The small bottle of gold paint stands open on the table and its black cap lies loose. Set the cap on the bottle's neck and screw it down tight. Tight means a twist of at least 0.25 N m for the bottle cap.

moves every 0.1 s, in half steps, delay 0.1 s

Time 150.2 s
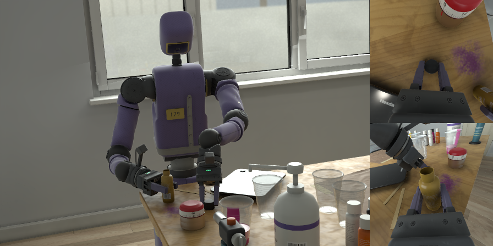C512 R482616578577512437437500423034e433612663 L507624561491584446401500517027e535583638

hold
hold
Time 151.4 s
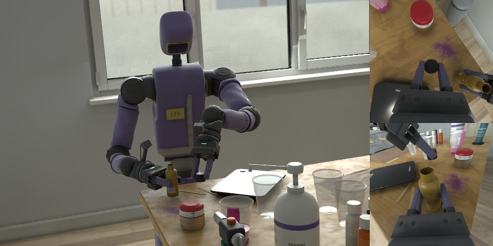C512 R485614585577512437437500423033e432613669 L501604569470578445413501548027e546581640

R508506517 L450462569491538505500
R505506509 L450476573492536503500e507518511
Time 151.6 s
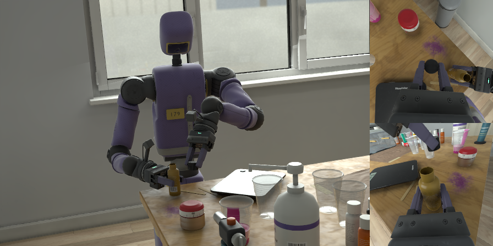C512 R487615588577512437437500423033e432613671 L496598575462575446420502560027e549581641

R502504504 L455488565492534503500
L462500554492532503500
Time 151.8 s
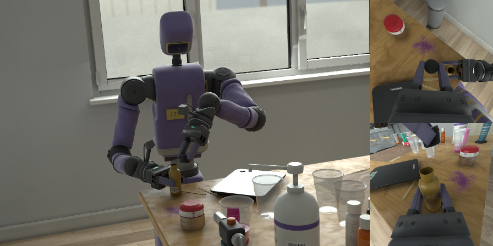C512 R487616589577512437437500423033e432614672 L491595583454573449429504570027e550583642

L471504541494524503500
L481504528496516502500
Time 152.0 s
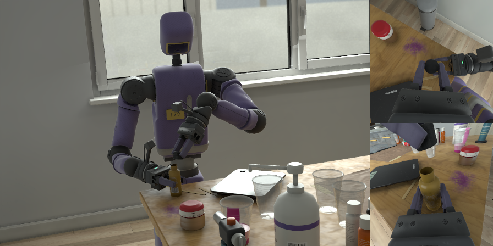C512 R487616589577512437437500423033e432614672 L486595589447571453438506578027e551585643

L490502515500510502500
hold
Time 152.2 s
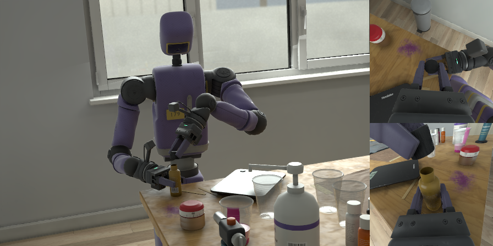C512 R487616589577512437437500423033e432614672 L484595592444570455443507582027e551586644

L500498502500500500500
hold
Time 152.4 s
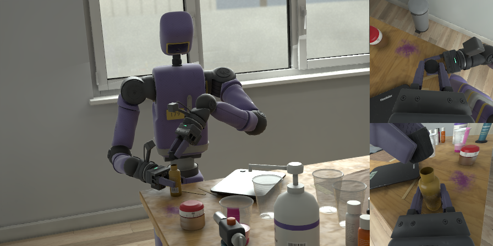C512 R487616589577512437437500423033e432614672 L484596592443570457445506583027e551586644

hold
hold
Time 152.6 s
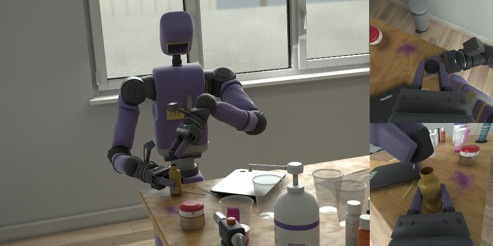C512 R487616589577512437437500423033e432614672 L484595592443570456444506583027e551586644

hold
L502502502
L502506502
L500510502
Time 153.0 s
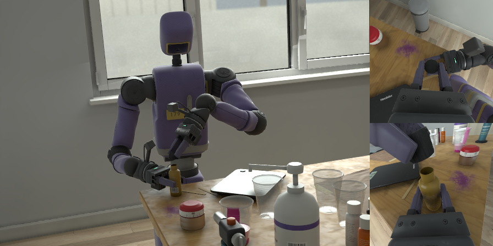C512 R487616589577512437437500423033e432614672 L484596592443570456444506583027e551586644

L500510504
L500510504
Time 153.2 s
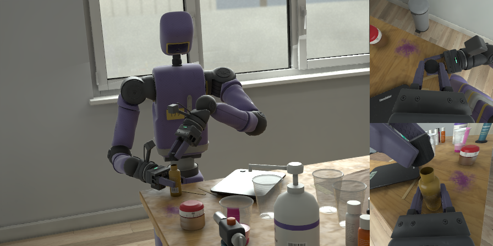C512 R487616589577512437437500423033e432614672 L484597592443570456444506583027e551587644

L502510502
L502510502
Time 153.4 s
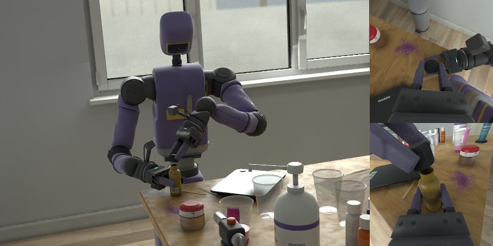C512 R487616589577512437437500423033e432614672 L484598592443570456444506583027e551587645

L500508502
L498506500
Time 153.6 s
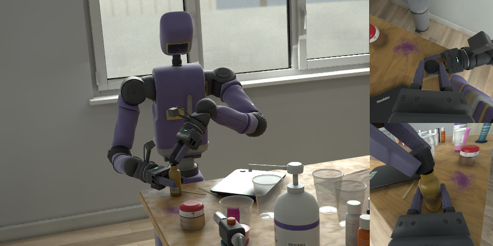C512 R487616589577512437437500423033e432614672 L484599592443570456444506583027e551588645

L496504498502500498500
L496504498509500491500
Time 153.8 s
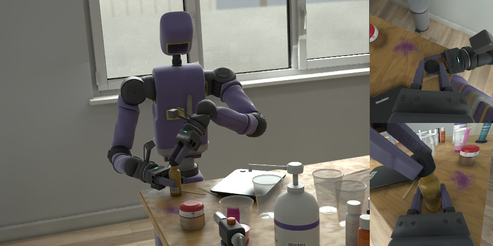C512 R487616589577512437437500423033e432614672 L484600592443570456444506583027e551588645

L498506500516500486500
L500508500522500482500
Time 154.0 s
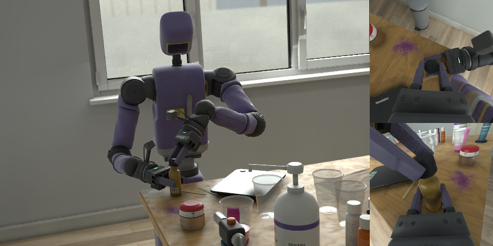C512 R487616589577512437437500423033e432614672 L483601591445573459445505583027e550587644

L500508502522500482500
L500508504513500489500
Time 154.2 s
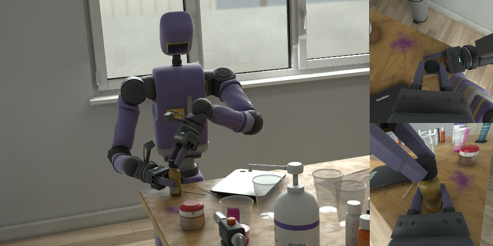C512 R487616589577512437437500423033e432614672 L483602591450579465445502583027e547584641

L502506504
L502502504500500500500
